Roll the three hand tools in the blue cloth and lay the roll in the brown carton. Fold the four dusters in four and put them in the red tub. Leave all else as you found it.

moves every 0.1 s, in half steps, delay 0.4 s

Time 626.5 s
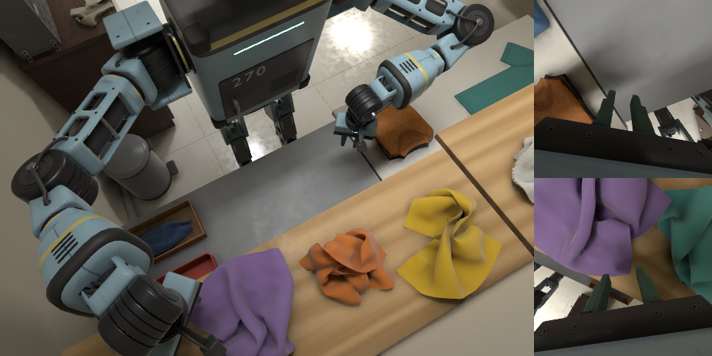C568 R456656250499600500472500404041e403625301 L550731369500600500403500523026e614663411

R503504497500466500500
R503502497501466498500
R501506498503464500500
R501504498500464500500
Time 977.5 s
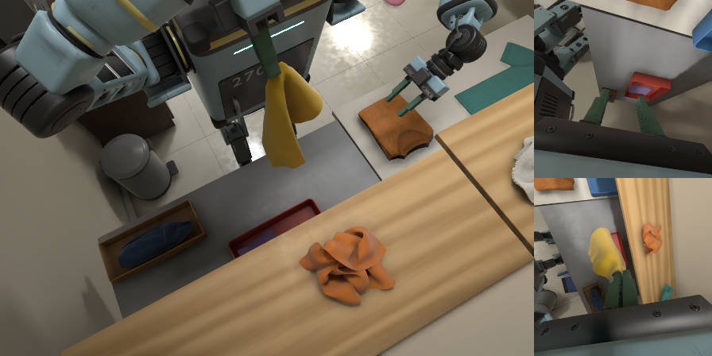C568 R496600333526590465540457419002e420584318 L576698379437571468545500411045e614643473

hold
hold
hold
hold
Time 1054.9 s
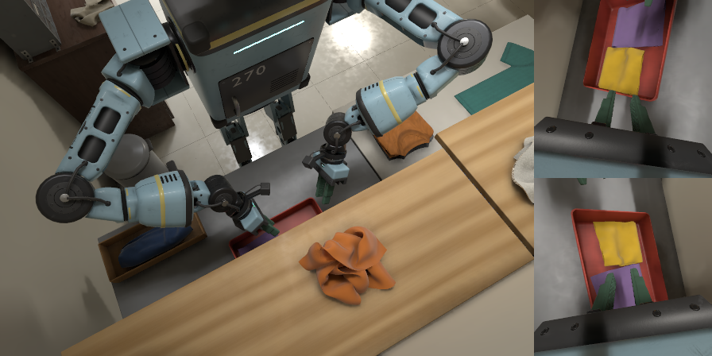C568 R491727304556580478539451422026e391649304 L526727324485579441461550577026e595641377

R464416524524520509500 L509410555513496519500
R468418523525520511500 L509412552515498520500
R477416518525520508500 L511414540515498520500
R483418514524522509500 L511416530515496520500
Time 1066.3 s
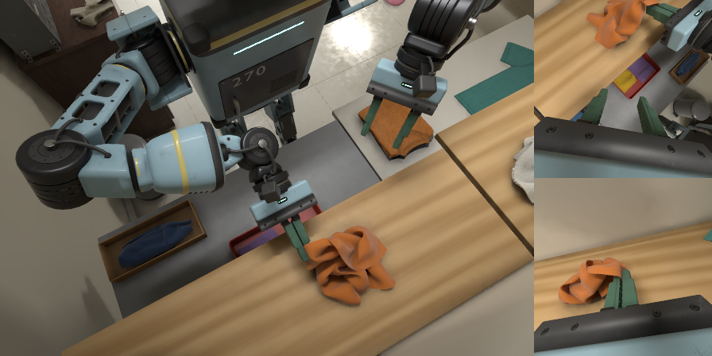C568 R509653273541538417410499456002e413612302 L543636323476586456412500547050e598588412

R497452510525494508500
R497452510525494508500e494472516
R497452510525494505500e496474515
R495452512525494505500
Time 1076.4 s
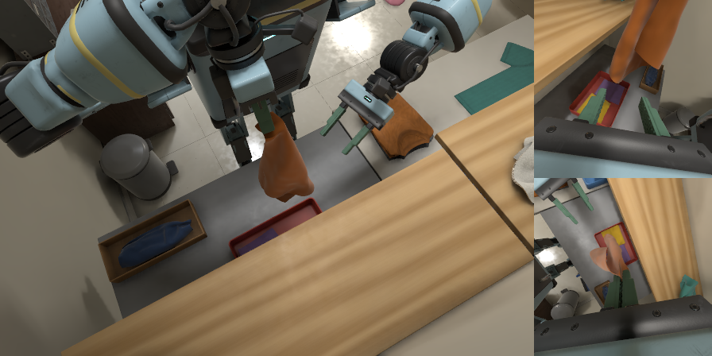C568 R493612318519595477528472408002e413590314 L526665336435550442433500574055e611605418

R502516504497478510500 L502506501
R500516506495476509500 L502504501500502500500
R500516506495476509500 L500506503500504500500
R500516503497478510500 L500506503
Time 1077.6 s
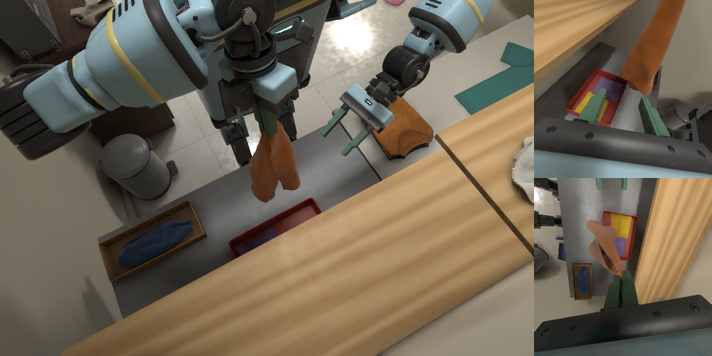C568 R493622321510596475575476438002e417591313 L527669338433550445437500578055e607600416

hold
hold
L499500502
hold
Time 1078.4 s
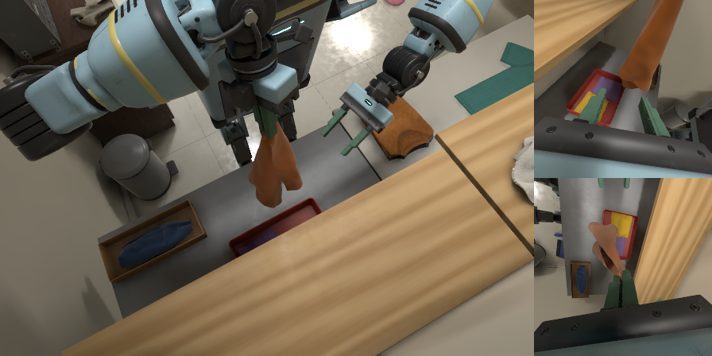C568 R493622321509596475576477439002e417591313 L527669338433550446437500578055e607600416

hold
hold
hold
hold
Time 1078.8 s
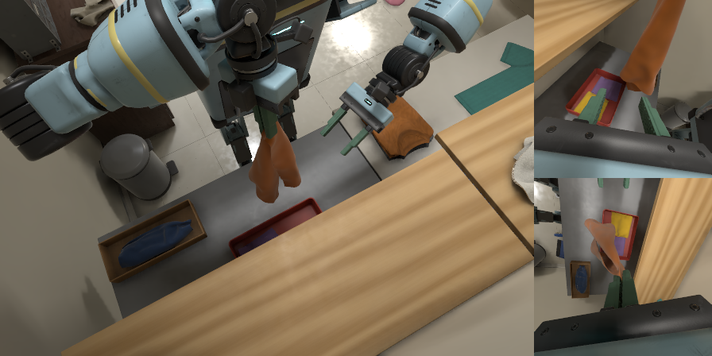C568 R493622321509596475576477439002e417591313 L527669338433550446437500578055e607600416

hold
hold
hold
hold
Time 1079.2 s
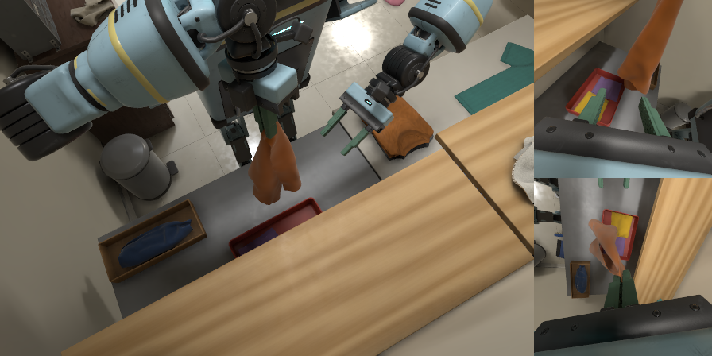C568 R493622321509596475576477439002e417591313 L527669338433550446437500578055e607600416

hold
hold
hold
hold
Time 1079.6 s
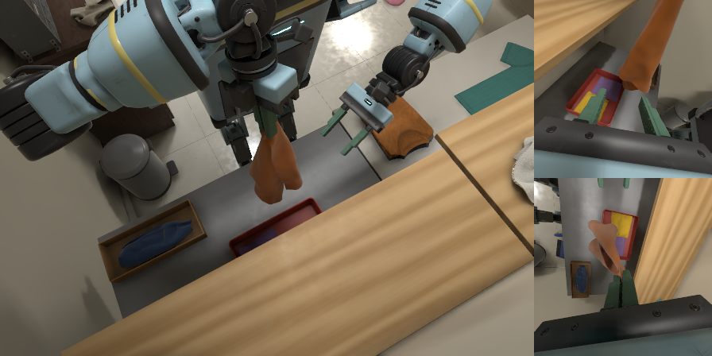C568 R493622321509596475576477439002e417591313 L527669338433550446437500578055e607600416

hold
hold
hold
hold
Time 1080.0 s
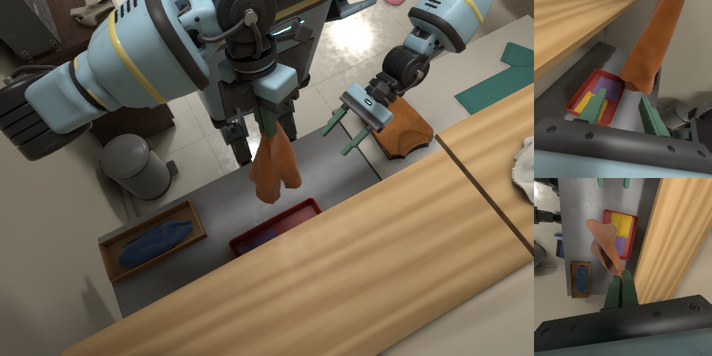C568 R493622321509596475576477439002e417591313 L527669338433550446437500578055e607600416

hold
hold
hold
hold
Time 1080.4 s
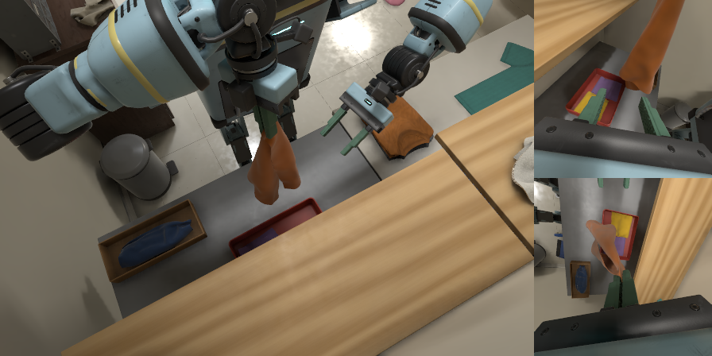C568 R493622321509596475576477439002e417591313 L527669338433550446437500578055e607600416

hold
hold
hold
hold
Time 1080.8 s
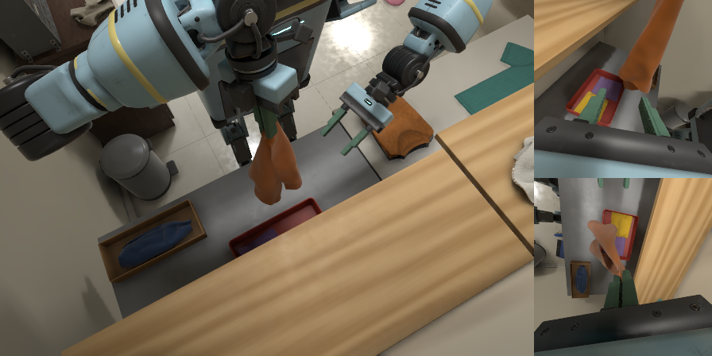C568 R493622321509596475576477439002e417591313 L527669338433550446437500578055e607600416

hold
hold
hold
hold
hold
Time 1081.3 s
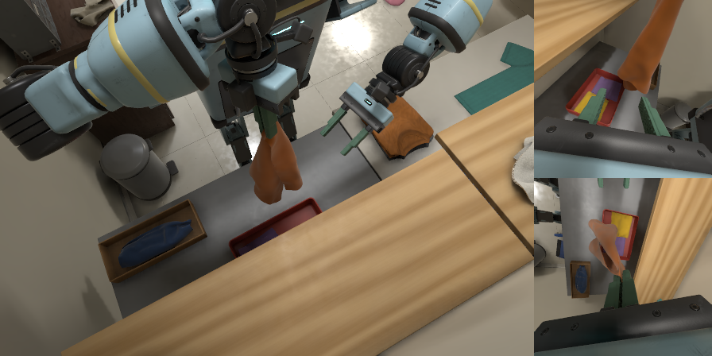C568 R493622321509596475576477439002e417591313 L527669338433550446437500578055e607600416

hold
hold
hold
hold
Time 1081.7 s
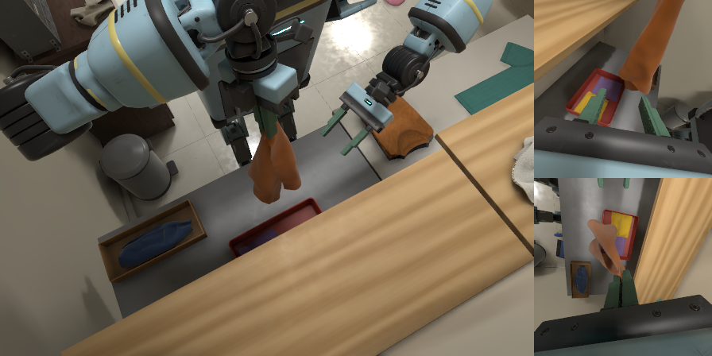C568 R493622321509596475576477439002e417591313 L527669338433550446437500578055e607600416

hold
hold
hold
hold
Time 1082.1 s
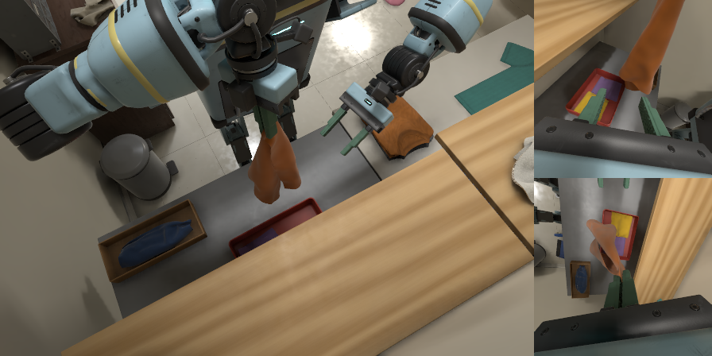C568 R493622321509596475576477439002e417591313 L527669338433550446437500578055e607600416

hold
R500502500499500502500
R498510499493502505500 L497510500499502502500
R495520496487504510500 L496522502496502505500
R494524495484504513500 L496528505496502505500
R495524496486504514500 L498526506496502505500
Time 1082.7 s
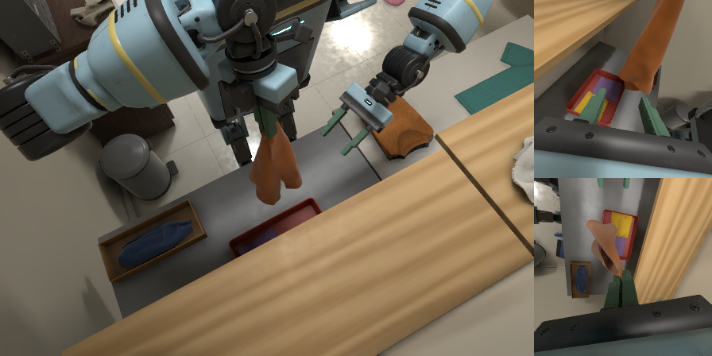C568 R493622321509596475576477439002e417591313 L527669338433550446437500578055e607600416

R494522495485504511500e508480515 L496524505496502505500
R494522495485504511500e508472522 L495526503496502505500
R493522496484504513500e517476520 L495526503495502506500
R494522498484504513500 L497526503495502506500
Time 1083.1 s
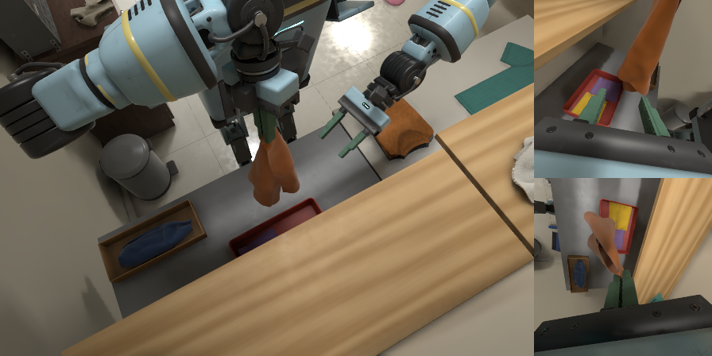C568 R492625320504595468576476439002e419590314 L526672338431548446438499578055e613611416

R495522496485506511500 L497526503496502505500
R494522495485504511500 L495526503498502506500
R491522495484504513500 L495528503498502506500
R493522496484504513500 L495526503496500505500
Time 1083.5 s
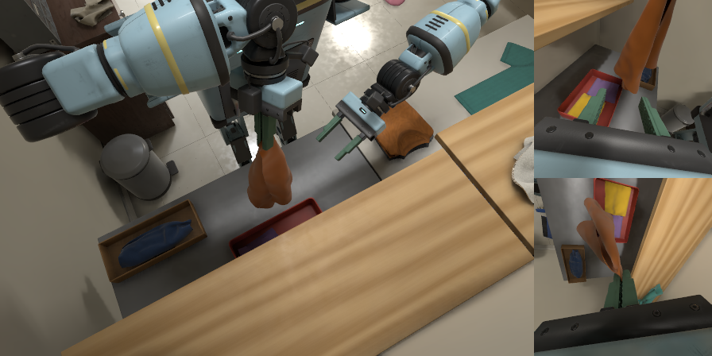C568 R491630319494590457576476439002e422585317 L525677339429544445439500579055e617625417

R495522496487504513500 L496526505496500505500
R495522496487506513500e529482519 L496526505496502505500
R493522496484506513500e530472530 L495526503496502505500
R493520496484504513500e529480524 L495526503496502505500
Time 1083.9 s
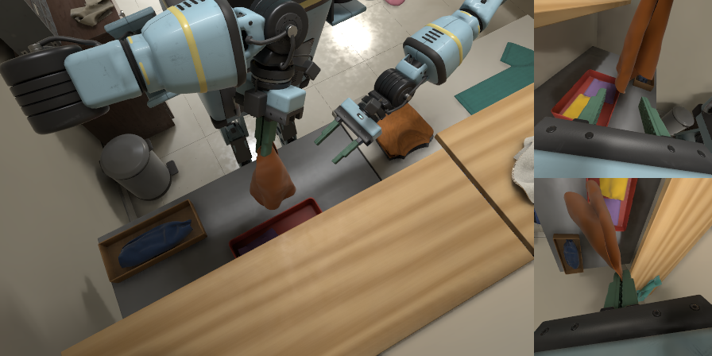C568 R489636318483583446576476440002e427584318 L524684340426539446441499581055e619634417

R494522498485504511500 L496528505496502505500
R497518497485504511500 L497522503496502505500
R498508499 L499512502
hold
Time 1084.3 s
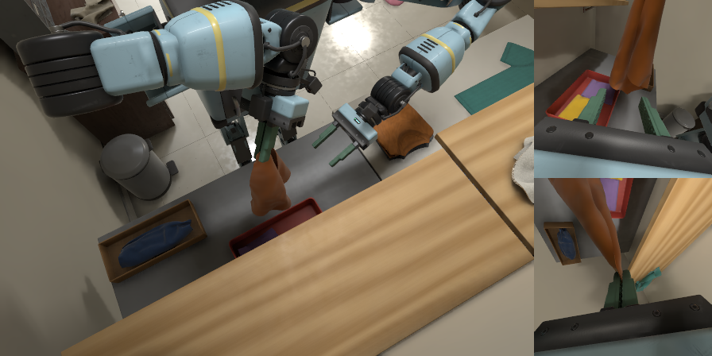C568 R488640317474575439576477439002e434580322 L523689340424535445441500581055e619643418

R497502500500500500500
hold
hold
hold
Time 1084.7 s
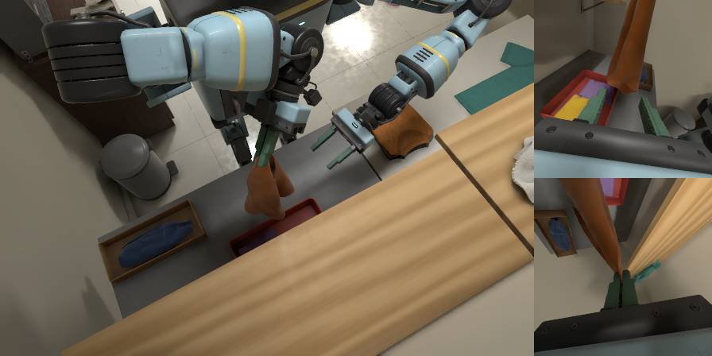C568 R487644317466565432576476440002e440579325 L522694341422531445442500582055e619649419

hold
hold
hold
hold
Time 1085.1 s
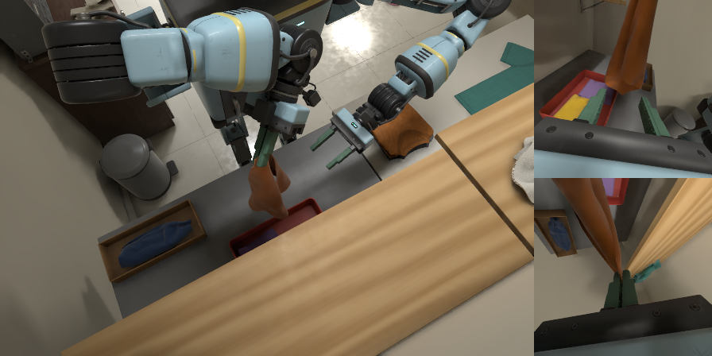C568 R487645317466565432576476439002e440580324 L522695341422531445442500582055e619649419

hold
hold
hold
hold
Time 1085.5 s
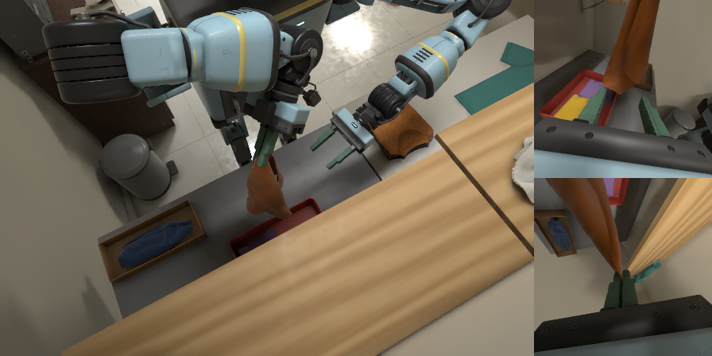C568 R487645317466565432576476439002e440580324 L522695341422531445442500582055e619649419

hold
hold
hold
hold
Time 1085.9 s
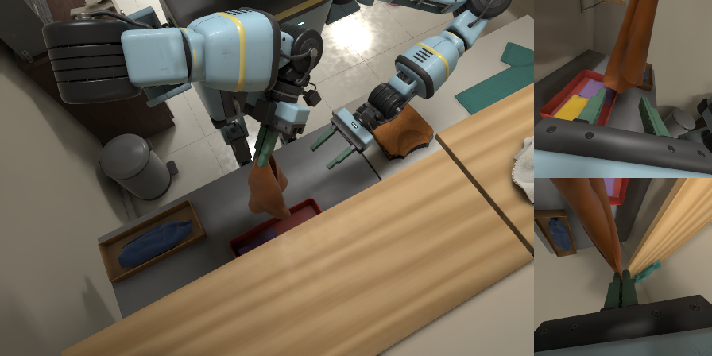C568 R487645317466565432576476439002e440580324 L522695341422531445442500582055e619649419

hold
hold
hold
hold
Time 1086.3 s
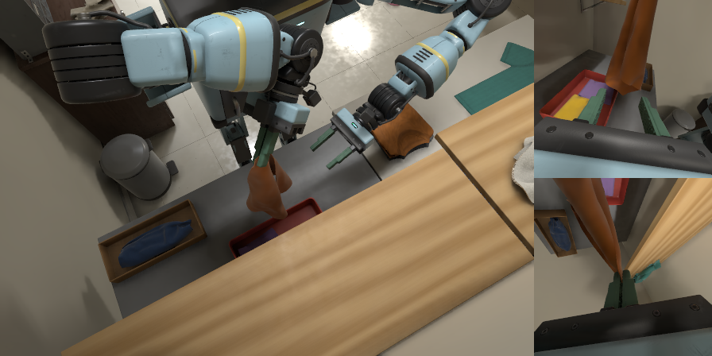C568 R487645317466565432576476439002e440580324 L522695341422531445442500582055e619649419

hold
hold
hold
hold
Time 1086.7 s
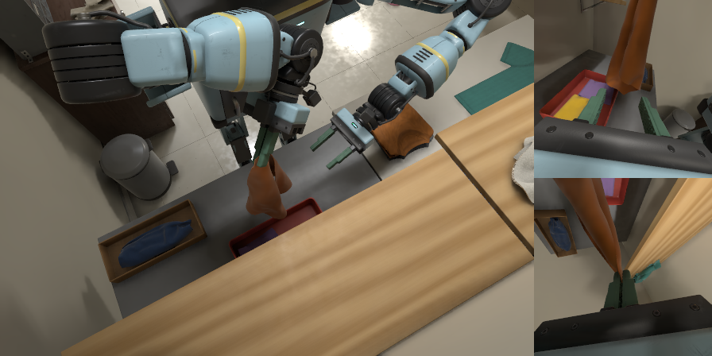C568 R487645317466565432576476439002e440580324 L522695341422531445442500582055e619649419

hold
hold
hold
hold
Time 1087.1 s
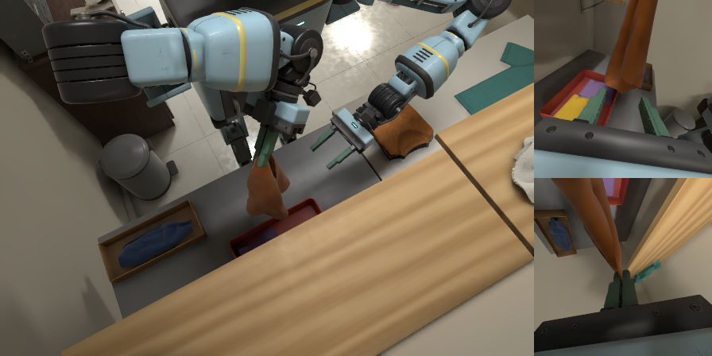C568 R487645317466565432576476439002e440580324 L522695341422531445442500582055e619649419

hold
hold
hold
hold
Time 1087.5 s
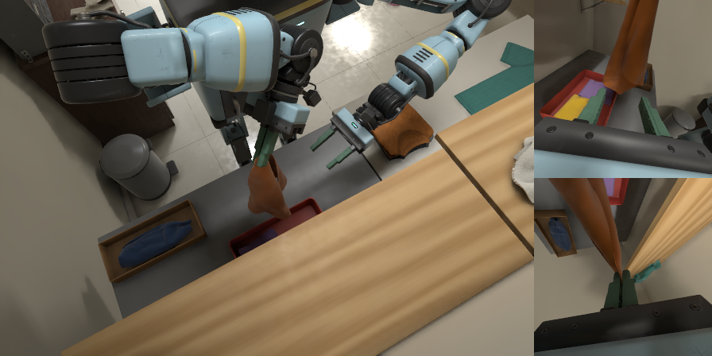C568 R487645317466565432576476439002e440580324 L522695341422531445442500582055e619649419

hold
hold
hold
hold
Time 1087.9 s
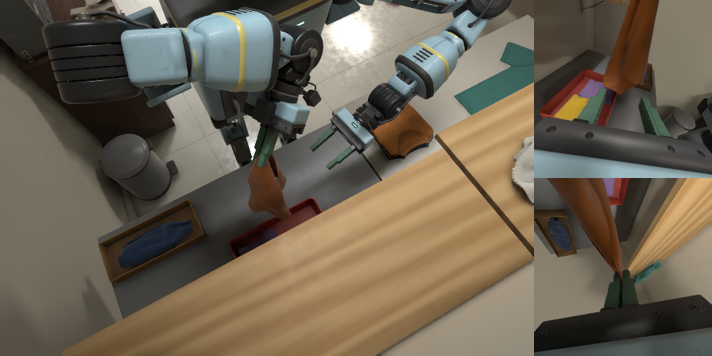C568 R487645317466565432576476439002e440580324 L522695341422531445442500582055e619649419

hold
hold
hold
hold
